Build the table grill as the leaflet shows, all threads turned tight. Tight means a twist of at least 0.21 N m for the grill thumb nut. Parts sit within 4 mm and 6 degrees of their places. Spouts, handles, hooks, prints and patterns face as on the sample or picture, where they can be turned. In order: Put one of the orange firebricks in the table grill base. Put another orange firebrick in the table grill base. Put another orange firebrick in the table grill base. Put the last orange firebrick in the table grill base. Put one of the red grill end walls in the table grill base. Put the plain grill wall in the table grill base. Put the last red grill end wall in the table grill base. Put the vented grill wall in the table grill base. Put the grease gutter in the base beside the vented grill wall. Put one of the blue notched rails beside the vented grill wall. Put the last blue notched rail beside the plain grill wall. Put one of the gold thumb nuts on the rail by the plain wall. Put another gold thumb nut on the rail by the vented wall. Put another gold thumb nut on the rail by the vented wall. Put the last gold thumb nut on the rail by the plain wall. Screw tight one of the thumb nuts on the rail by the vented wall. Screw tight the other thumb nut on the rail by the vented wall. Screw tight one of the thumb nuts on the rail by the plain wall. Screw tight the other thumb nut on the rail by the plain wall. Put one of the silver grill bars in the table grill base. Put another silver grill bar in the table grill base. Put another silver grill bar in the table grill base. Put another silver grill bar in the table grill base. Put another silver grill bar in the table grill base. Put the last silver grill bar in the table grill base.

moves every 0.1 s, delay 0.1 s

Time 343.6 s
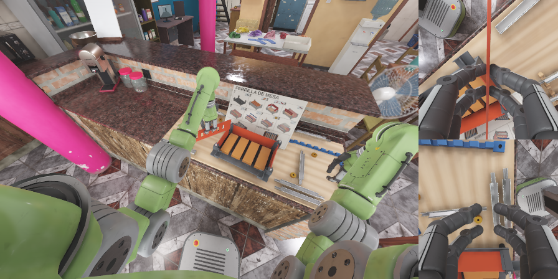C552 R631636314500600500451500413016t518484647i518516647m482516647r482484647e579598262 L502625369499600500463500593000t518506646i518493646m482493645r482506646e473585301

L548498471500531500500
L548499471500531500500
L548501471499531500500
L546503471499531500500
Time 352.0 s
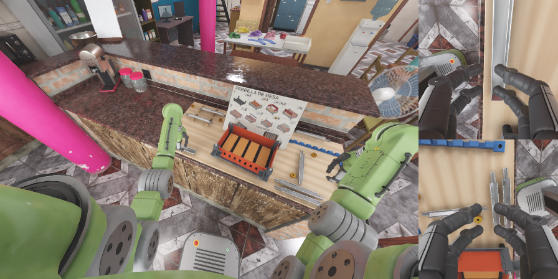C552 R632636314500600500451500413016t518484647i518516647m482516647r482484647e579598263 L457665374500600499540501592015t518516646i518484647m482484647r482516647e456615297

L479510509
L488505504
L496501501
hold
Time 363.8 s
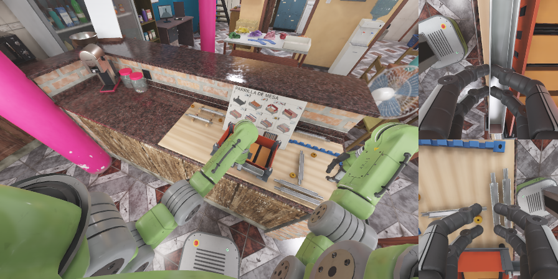C552 R631636314500600500451500413016t518484647i518516647m482516647r482484647e578598263 L536654337505600502551496586000t519509644i518496645m482497645r482509644e481609281

Lt500501500i500499500m500499500r500501500
Lt500501500
Lt500501500i500498500m500499500r500501500
L499500499t500501500i500498500m500499500r500501500
Lm500499500
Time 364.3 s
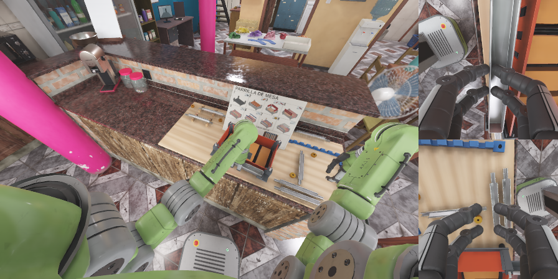C552 R631636314500600500451500413016t518484647i518516647m482516647r482484647e579598263 L536655337505600502551496586002t519511645i518494645m482494646r482512645e481609281

Lt500501499r500501499
R499500499500499500500 L499498499
R504503500500495500500 L498492499
R510508500500490500500 L498485499t500499500
R516513501500484500500 L496482501t500497500
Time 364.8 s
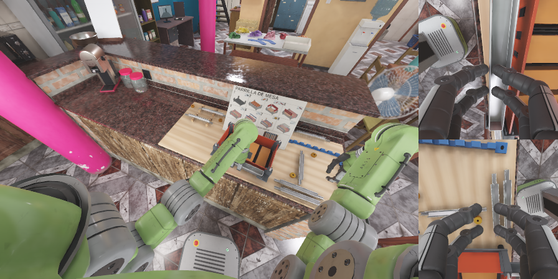C552 R633638314500600500455500411016t518484647i518516647m482516647r482484647e579598263 L536653337505600502551496586004t519512644i518493645m482494646r482513644e481608281

R521516501500478499500 L493483504t500500501i500495500m500493500r500501501
R523518501501473499500 L484484511t500502502i500494501m500492501r500501502
R524520502501471500500 L472484519500499501500t500503502i500494502r500501502
R524520502501470499500 L462485527500497501500t500503501i500496501
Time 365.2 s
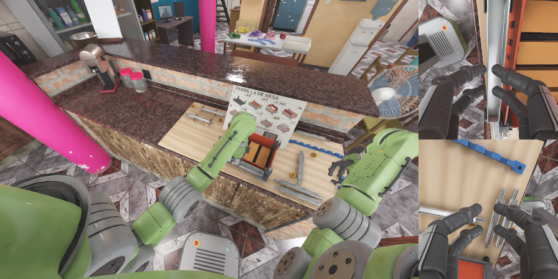C552 R642645315499600500487500401016t518484647i518516647m482516647r482484647e584600266 L531646340505600502551496586008t519513646i518488646m482488646r482514646e479604282

R525520502501470499500 L457486532500495500500m500498500
R525519502501470499500 L455488533499494500500r500501500
R525519502501470499500 L455488533499494501500
R525520502501470499500 L456489533500493501500
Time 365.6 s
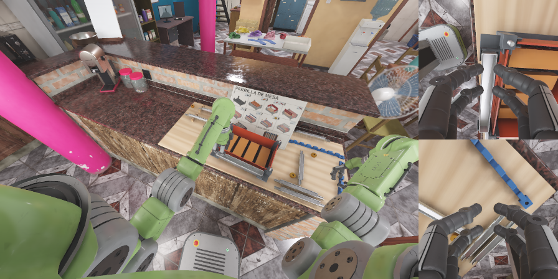C552 R653654316499600500529500404016t518484647i518516647m482516647r482484647e592600268 L514640354505600501544497590013t519515646i518485646m482485647r482515646e475601288

R526521502501471499500 L455490532500493501500
R526521502501471499500 L454490531500493501500
R525521502501471499500 L452490529500493501500
R522520501500474499500 L449491525500492501500
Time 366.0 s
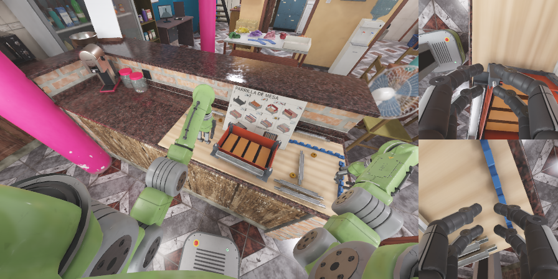C552 R664663317499600500566501425016t518484647i518516647m482516647r482484647e600599272 L495636367504600500535498594013t519515646i518485646m482485647r482515646e469597296

R518516501501480498500 L447492519500492501500
R511510501501487498500 L445493513501492501500
R505505500501493499500e506504503 L444493507501492501500e489498504
R501501498 L443494500500492501500e479495501
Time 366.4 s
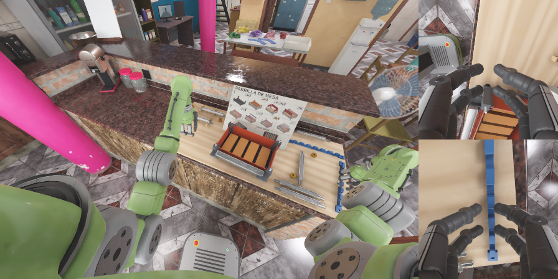C552 R671669318500600500583500444016t518484647i518516647m482516647r482484647e607597274 L473633375503600501524498597013t519515646i518485646m482485647r482515646e462594301

L443495494500492501500e479496497
R499498499 L444496489500492501500
L445499484499493501500
L446499480499493501500
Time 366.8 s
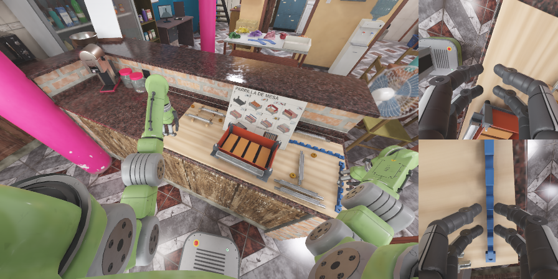C552 R672670318500600501584500445016t518484647i518516647m482516647r482484647e608598274 L450632373502600501512499599013t519515646i518485646m482485647r482515646e453593299

L447500478500493501500
R499499499 L447501477500493501500
L447502477499493501500
L447503477499493501500
